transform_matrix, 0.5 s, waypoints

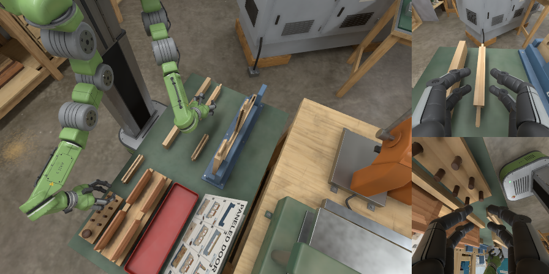R 289 -539 78, 23 46 -86, -89 45 0, 26, tips 19 -21 147, 18 21 146, -18 21 147, -18 -21 147. L 441 43 83, -5 82 -57, 100 4 -3, 35, tips 18 25 147, 18 -25 146, -18 -25 146, -18 25 146. Base. Camera 712 -497 972, -19 38 -91, 88 47 1
right matrix: -0.391 -0.891 0.231 0.289 -0.765 0.454 0.456 -0.539 -0.511 0.002 -0.860 0.078; gripper: 0.026; thumb: 0.019 -0.021 0.147; index: 0.018 0.021 0.146; middle: -0.018 0.021 0.147; ring: -0.018 -0.021 0.147
left matrix: -0.002 0.999 -0.047 0.441 0.572 0.040 0.820 0.043 0.820 -0.025 -0.571 0.083; gripper: 0.035; thumb: 0.018 0.025 0.147; index: 0.018 -0.025 0.146; middle: -0.018 -0.025 0.146; ring: -0.018 0.025 0.146
base: 0.000 0.000 0.000

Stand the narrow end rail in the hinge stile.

right matrix: -0.396 -0.890 0.225 0.284 -0.772 0.456 0.443 -0.545 -0.497 0.002 -0.868 0.074; index: 0.018 0.021 0.147; ring: -0.018 -0.022 0.147
left matrix: -0.002 0.999 -0.048 0.441 0.571 0.040 0.820 0.044 0.821 -0.025 -0.571 0.083; thumb: 0.018 0.025 0.146; middle: -0.018 -0.024 0.146
